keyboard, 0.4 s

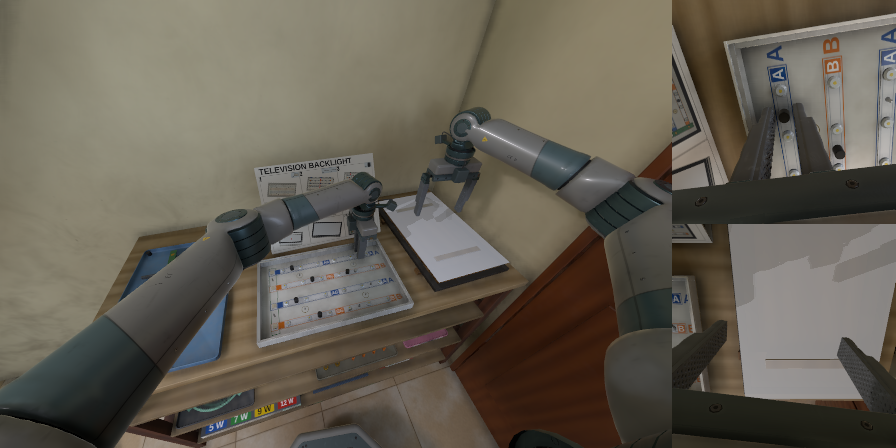R 326 437 570, 0 100 0, 99 0 14, 128. L 79 584 520, 0 100 0, 25 0 -97, 22. Base. Camera 610, 0 66 75, 100 0 0

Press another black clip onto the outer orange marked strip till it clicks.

L> a20 r40 s8
